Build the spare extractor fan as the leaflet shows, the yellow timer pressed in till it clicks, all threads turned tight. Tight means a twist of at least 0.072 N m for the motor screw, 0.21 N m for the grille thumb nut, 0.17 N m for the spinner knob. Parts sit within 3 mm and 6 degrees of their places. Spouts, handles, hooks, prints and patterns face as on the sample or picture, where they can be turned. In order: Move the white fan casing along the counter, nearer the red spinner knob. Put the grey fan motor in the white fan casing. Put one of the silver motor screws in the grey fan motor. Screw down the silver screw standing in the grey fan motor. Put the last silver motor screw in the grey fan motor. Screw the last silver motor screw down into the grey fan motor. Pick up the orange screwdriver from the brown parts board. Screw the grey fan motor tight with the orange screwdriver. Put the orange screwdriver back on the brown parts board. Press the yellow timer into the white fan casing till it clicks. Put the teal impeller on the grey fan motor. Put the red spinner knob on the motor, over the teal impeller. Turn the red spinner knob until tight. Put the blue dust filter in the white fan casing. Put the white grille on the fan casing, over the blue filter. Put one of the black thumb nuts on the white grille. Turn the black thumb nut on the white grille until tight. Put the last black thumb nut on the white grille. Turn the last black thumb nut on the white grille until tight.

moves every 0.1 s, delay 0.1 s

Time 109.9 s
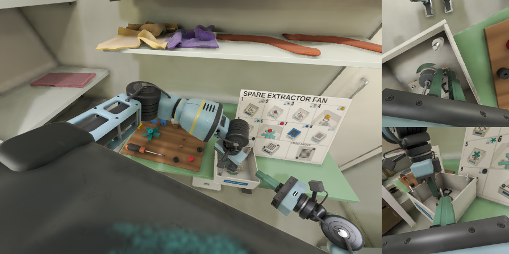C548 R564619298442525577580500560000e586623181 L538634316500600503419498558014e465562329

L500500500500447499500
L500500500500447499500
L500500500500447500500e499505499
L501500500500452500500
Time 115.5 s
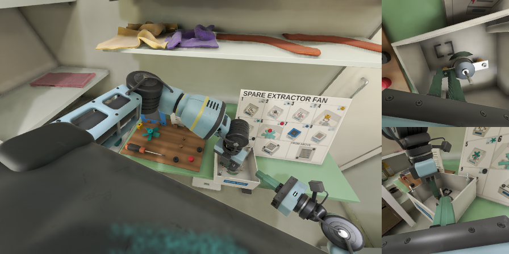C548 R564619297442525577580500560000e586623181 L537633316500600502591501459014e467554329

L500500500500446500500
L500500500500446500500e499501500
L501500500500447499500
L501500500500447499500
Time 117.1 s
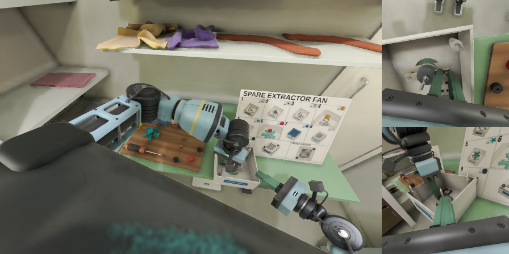C548 R564619298442525577580500560000e586623181 L538633316500600503405499531014e464563329

L500501500500446500500
L500500500500448499500
L500500500500456499500
L500500500500466500500
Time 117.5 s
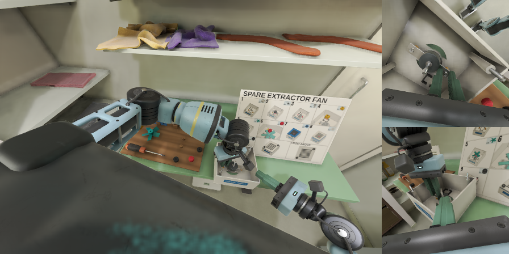C548 R564619298442525577580500560000e586623181 L538633316500600503411502454014e464566328

L500500500500481500500
L501500500500494500500
hold
L500501500500500500486
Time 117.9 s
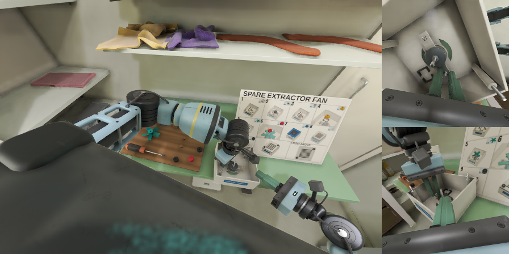C548 R564619298442525577580500560000e586623181 L538633316500600503425502434014e464567328

hold
hold
hold
L500500500500503500500
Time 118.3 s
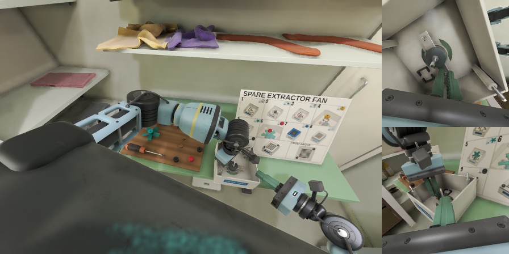C548 R564619298442525577580500560000e586623181 L538633316500600503425502434008e464567328

L500500500500514500500
L500500500500527500500
L500500500500540501500e503491502
L500500500500549501500
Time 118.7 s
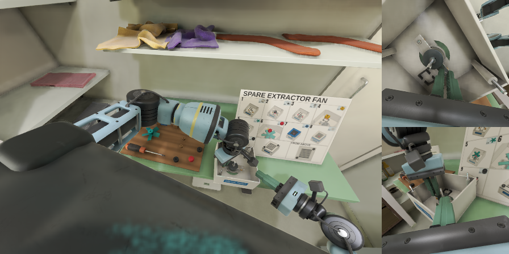C548 R564619298442525577580500560000e586623181 L538633316500600503405501468008e464565328

L500501500500552501500
L500501500500553500500
L500501500500553500500
L500501500500553500500
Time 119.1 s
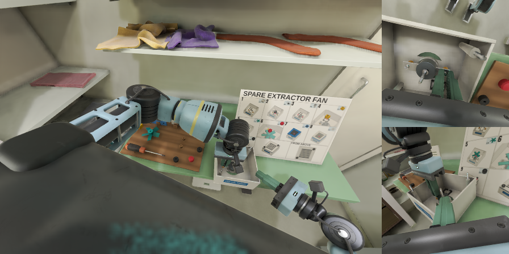C548 R564619298442525577580500560000e586623181 L538633316500600502411499546008e464562329

L500501500500553501500
L500501500500553501500e503491500
L500501500500553500500
L500501500500553500500
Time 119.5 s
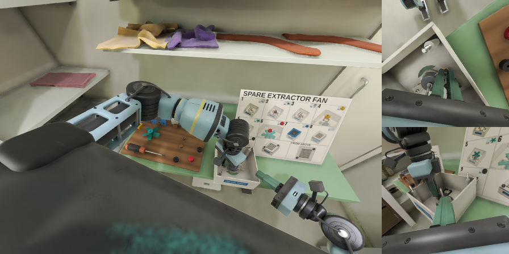C548 R564619298442525577580500560000e586623181 L538633316500600502462498592008e466559329

L500501500500553500500
L500501500500553500500
L500501500500554500500
L500501500500553500500
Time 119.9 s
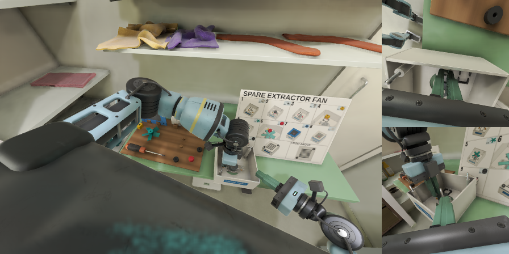C548 R565619298442525577580500560000e586623181 L538633316500600502550498587008e466558329

L500501500501553500500
L500501500501553500500
L500501500500553501500e503493500
L500501500500553501500
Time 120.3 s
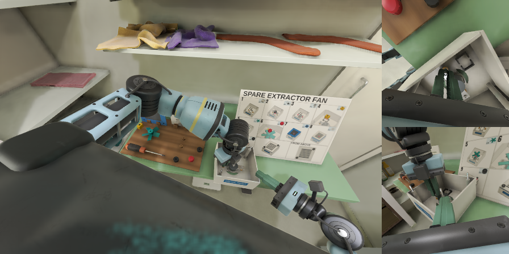C548 R565619298442525577580500560000e586623181 L538633316501600502594499533008e467555329

L500501500500553501500
L500501500500554501500
L500501500500554500500
L500501500500553500500
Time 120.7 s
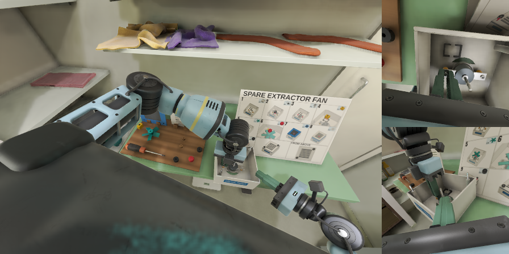C548 R564619298442525577580500560000e586623181 L538633316500600502589501454008e467554329

L500501500500553501500
L500501500500552501500
L500501500500544500500e502495500
L500501500500534500500
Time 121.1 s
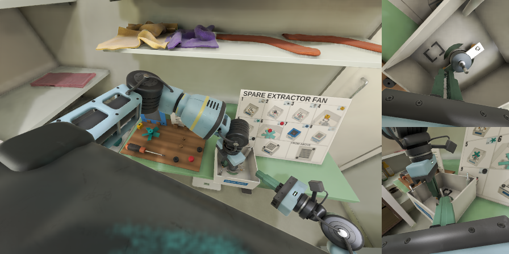C548 R564619298442525577580500560000e586623181 L538633316500600502531502405008e468553329

L500501500500519500500
hold
hold
L500501500500500500510
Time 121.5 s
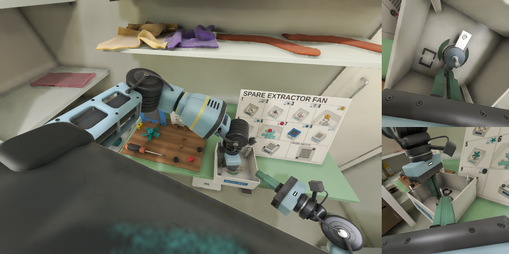C548 R564619298442525577580500560000e586623181 L538633316500600502507502400008e468552329

L500501500500500500506
hold
hold
L500500500500497500500
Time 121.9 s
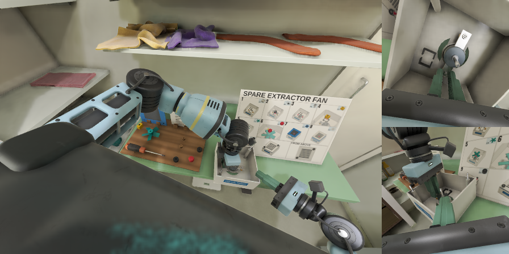C548 R564619298442525577580500560000e586623181 L538634316500600502507502400014e468552329

L500500500500486500500
L500500500500473500500
L500500500500460500500
L500500500500451500500
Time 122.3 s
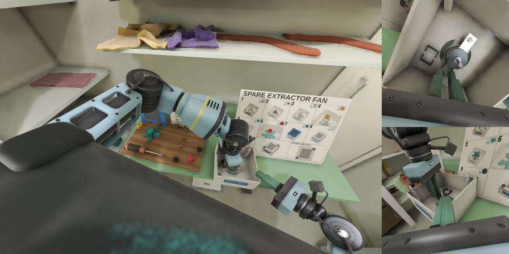C548 R564619298442525577580500560000e586623181 L538634316500600502535502407014e468553329

L500500501500448500500
L500500500500447500500
L501500500500447500500
L501500500500447500500e500501500
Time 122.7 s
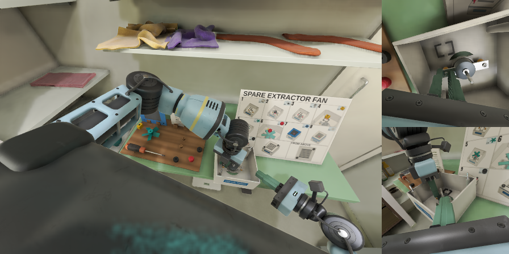C548 R564619298442525577580500560000e586623181 L538633316500600502592501460014e467555329

L500500500500447500500
L500500500500447500500
L500501500500447499500
L500500501500447499500
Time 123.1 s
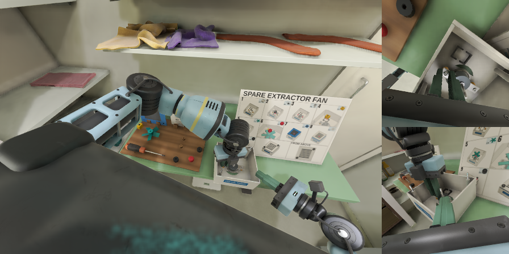C548 R564619298442525577580500560000e586623181 L538633316500600502592499539014e466556329

L500500500500447500500
L500500500500447500500e500502499
L500500500500447500500
L500500501500447500500
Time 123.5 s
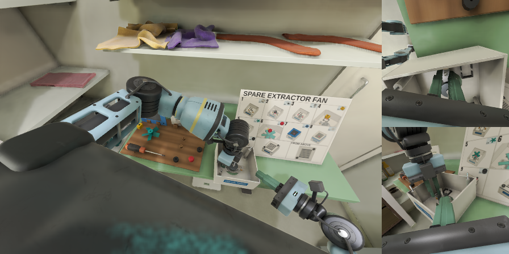C548 R564619298442526577580500560000e586623181 L538633316500600502536498593014e466558329

L500501500500447500500
L500500500500447499500
L500500500500447499500
L501500500500447500500e500503500
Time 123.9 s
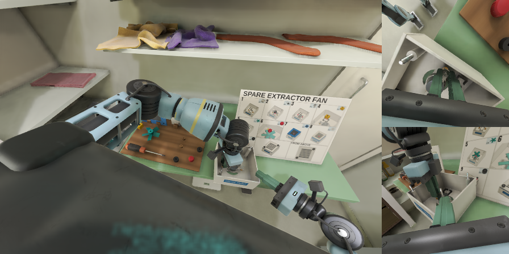C548 R565619298442525577580500560000e586623181 L538634316501600502457498590014e465561329

L501500499500447500500
L501500500500447500500
L500500500500447500500
L500500500500447500500
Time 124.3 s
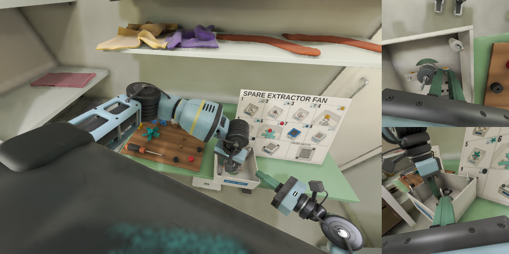C548 R564619298442525577580500560000e586623181 L538633316500600502405499531014e465563329

L500500500500447500500
L500500500500448500500e498505499
L500500500500456499500
L500500500500466499500
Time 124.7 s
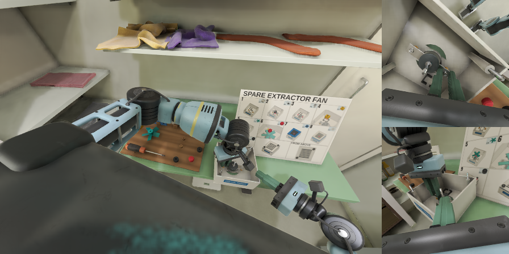C548 R564619298442525577580500560000e586623181 L538633316500600503411501455014e464566328

L500501500500481500500
hold
hold
L500500500500500500487
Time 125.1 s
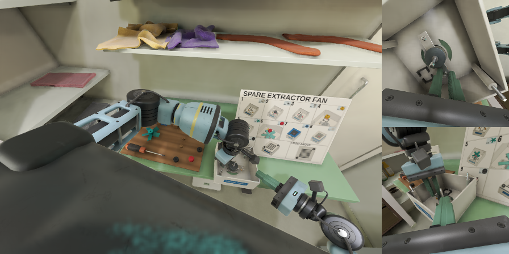C548 R564619298442525577580500560000e586623181 L538634316500600503424502435014e464567328

hold
hold
hold
L500500501499502500500
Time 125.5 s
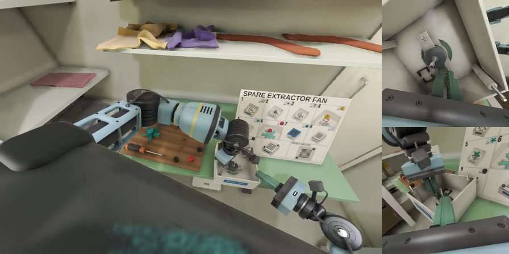C548 R564619298442525577580500560000e586623181 L538633316500600503424502435007e464567328

L500500501500514500500
L500500501500527501500
L500500501500540501500
L500500500500549500500
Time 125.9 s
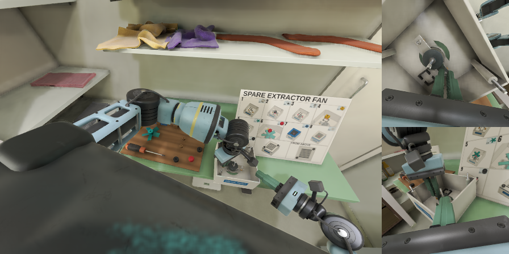C548 R564619298442525577580500560000e586623181 L538633316500600502409501460007e464565328

L500500500501552500500e502490502
L500500500501553500500
L500500500500553500500
L500500500500553501500
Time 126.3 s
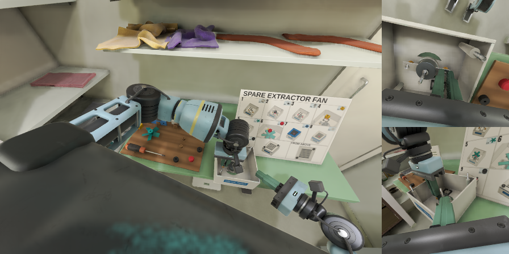C548 R564619298442525577580500560000e586623181 L538633316500600503407499537007e465562329

L500500500500553501500
L500500500500553500500
L500500500500553500500
L500500500500553500500e503492500
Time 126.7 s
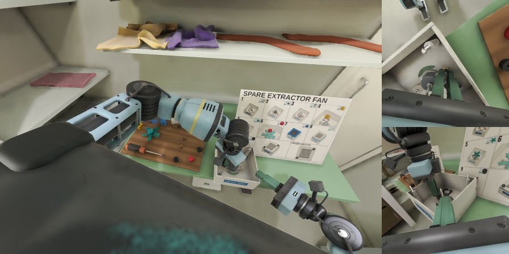C548 R564619298442525577580500560000e586623181 L538633316500600502472498596007e465560329

L500501500500553500500
L500501500500554501500
L500501500500554501500
L500501500500553500500
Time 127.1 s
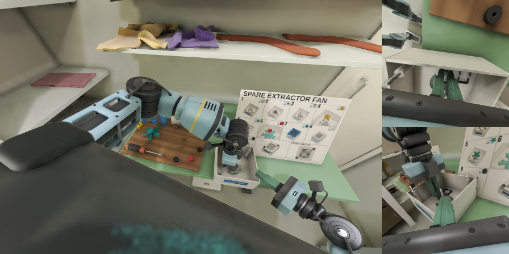C548 R565619298442525577580500560000e586623181 L538634316500600502542498591007e466557329

L500501500500553500500
L500501499500553500500
L500501499500553500500
L500501499500553500500
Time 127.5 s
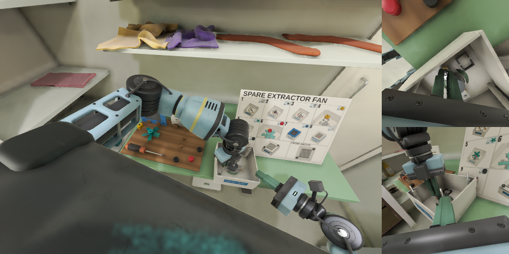C548 R565619298442525577580500560000e586623181 L538634316500600502595499532007e467556329

L500501500500553501500e503494500
L500501500500553501500
L500501500500553501500
L500501500500553500500
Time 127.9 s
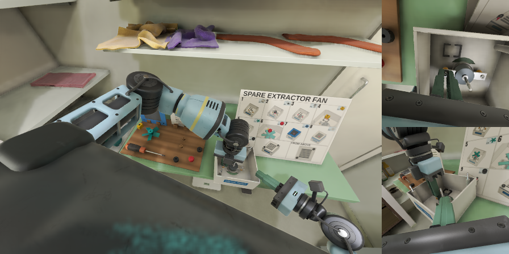C548 R564619298442525577580500560000e586623181 L538633316500600502589501454007e467554329

L500501500500553500500
L499501500500552501500
L499501500500544501500
L499501500500534501500
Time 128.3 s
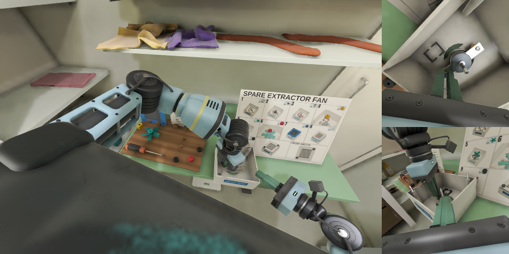C548 R564619298442525577580500560000e586623181 L538633316500600502524502403007e467553329

L499501500501519500500
L499501500501507500500
hold
hold
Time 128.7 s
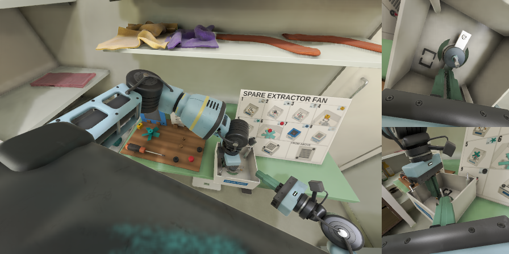C548 R564619298442525577580500560000e586623181 L538633316501600502506502400007e467553329

L500501500500499501510
L500501500500499501506
hold
hold
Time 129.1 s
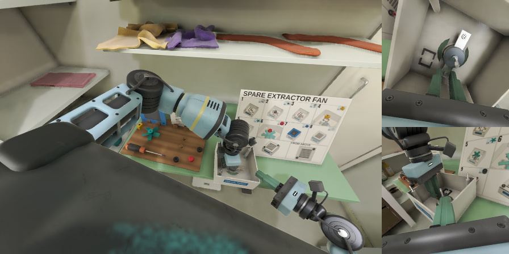C548 R564619298442525577580500560000e586623181 L538634316500600502506502400013e468553329

L500499501500498500500e501496500
L500499501500487500500
L500500500500474500500
L500501500500462499500
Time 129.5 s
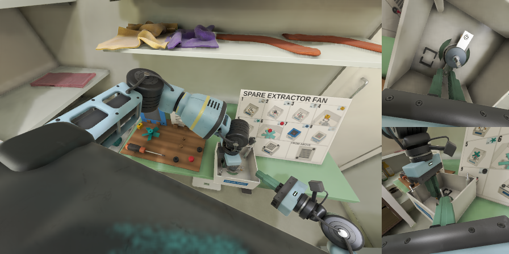C548 R564619298442525577580500560000e586623181 L538633316500600502520502402013e468552329

L500500500500453499500
L501500500500450500500
L501500500500450500500
L500500500500450500500e499501500
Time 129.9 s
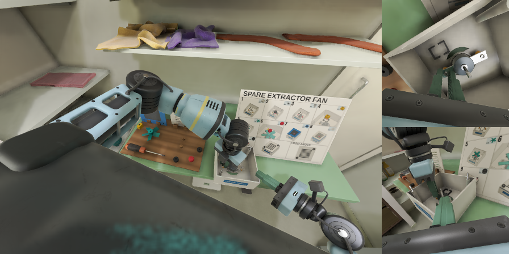C548 R564619298442525577580500560000e586623181 L538634316500600503579502438013e467554329

L500500500500449500500
L501500500500449499500
L500501500500450499500
L499500500500450500500
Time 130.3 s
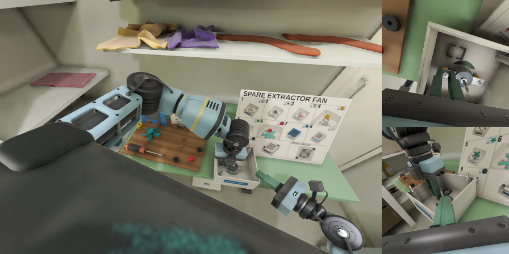C548 R564619298442525577580500560000e586623181 L538634316500600503599499511013e467555329

L500500500500449500500
L501500500500449499500e499501500
L500501500500449499500
L500500500500450500500
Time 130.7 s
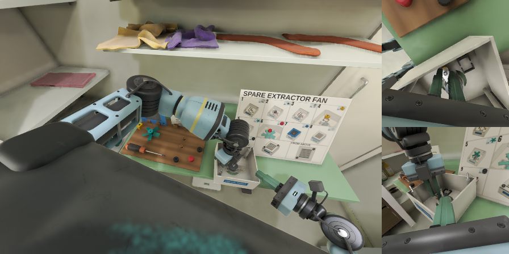C548 R564619298442525577580500560000e586623181 L538634316500600503556497583013e466557329

L500500500499450500500
L501500501500449500500
L500500501500449500500
L500500500500449499500
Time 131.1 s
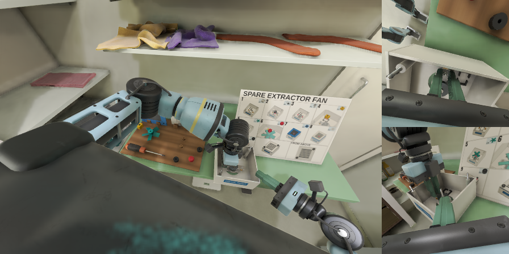C548 R565619298442525577580500560000e586623181 L538634316500600502492498600013e466559329

L500500500500450499500e499502500
L500500500500450500500
L501500500500449500500
L500501500500449500500
